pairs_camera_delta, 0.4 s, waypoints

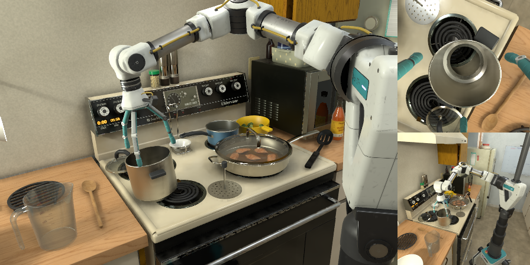R -166 54 1072, 16 91 39, -90 29 -32, 167, tips 0 -90 200, 77 45 200, -78 45 200. Base. Camera 601, -4 -93 -37

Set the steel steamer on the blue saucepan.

position x=+5 y=+34 z=+13 rotation rx=+0.4 ry=+0.3 rz=+0.7 grip=+1 thumb thumb_x=+0 thumb_y=+0 thumb_z=+0 index index_x=+0 index_y=+0 index_z=+0 middle middle_x=+0 middle_y=+0 middle_z=+0 | base forward=+0 left=+0 turn_left=+0.0
